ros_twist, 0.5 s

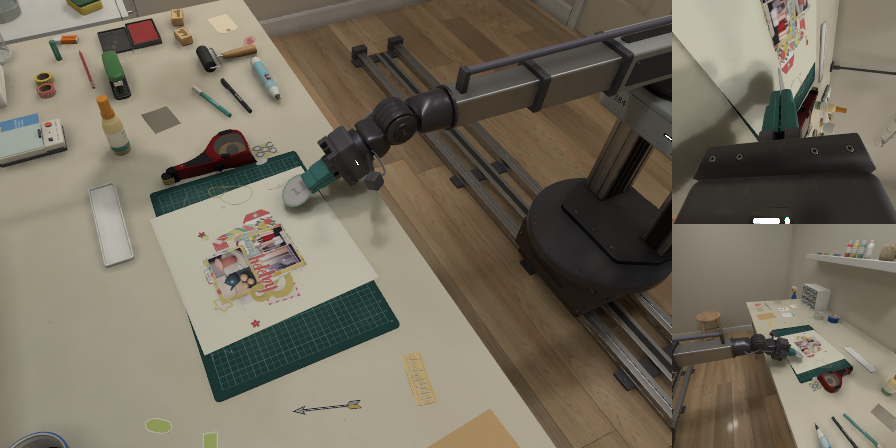R 933 -26 52, 89 -1 -46, 46 0 89, 0. Base. Camera 1183 625 749, -27 -59 -76, -91 41 0

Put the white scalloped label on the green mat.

twist: {linear: {x: 0.022, y: 0.000, z: -0.021}, angular: {x: 0.00, y: 0.13, z: 0.00}}
gripper: {position: 0.000}
cmd_vel: {linear: {x: 0.000, y: 0.000}, angular: {z: 0.000}}
